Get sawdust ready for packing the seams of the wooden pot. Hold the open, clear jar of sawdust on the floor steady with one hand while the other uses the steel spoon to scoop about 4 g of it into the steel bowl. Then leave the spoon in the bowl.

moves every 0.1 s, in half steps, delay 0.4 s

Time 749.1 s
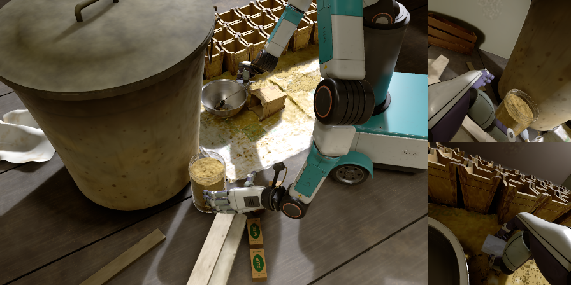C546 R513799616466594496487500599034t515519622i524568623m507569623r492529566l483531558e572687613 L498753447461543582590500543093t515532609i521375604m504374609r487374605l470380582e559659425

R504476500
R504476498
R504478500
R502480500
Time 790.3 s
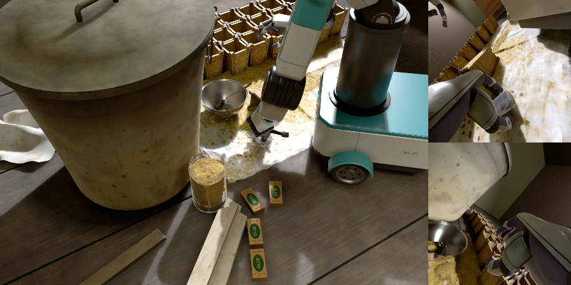C546 R537740605443582507419443511056t515512622i523583623m507583623r491532578l482532570e597656654 L532799535496600508479507403054t515487622i524418623m506418623r492469578l482468571e534684467

hold
hold
hold
hold
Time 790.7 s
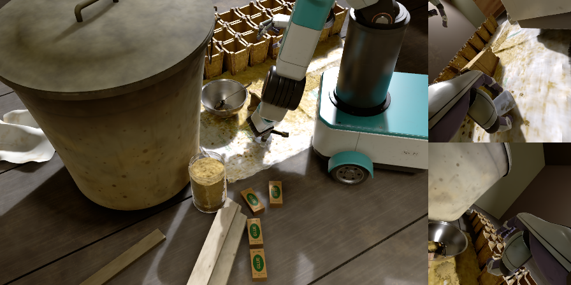C546 R537740605443582507419443511056t515512622i523583623m507583623r491532578l482532570e597656654 L532799535496600508479507403054t515487622i524418623m506418623r492469578l482468571e534684467

Lt500499500i500502500m500501500
Lt500495500i500505500m500504500
Lt500492500i500509500m500508500
Lt500490500i500510500m500510500
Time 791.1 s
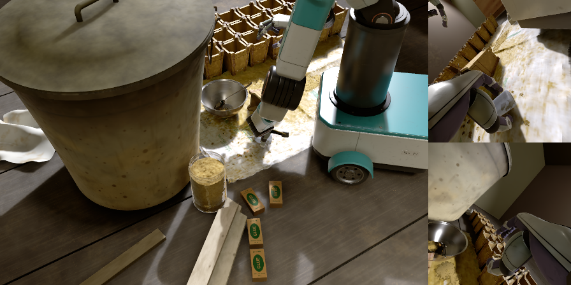C546 R537740605443582507419443511056t515512622i523583623m507583623r491532578l482532570e597656654 L532799535496600508479507403054t515487622i524418623m506418623r492469578l482468571e534684467

Lt500492500i500505500m500505500
Li500504500m500504500
Lt500500499i500504500m500504500r500500499l501500500
Lt501496498i500507499m500507499r500501496l501501496
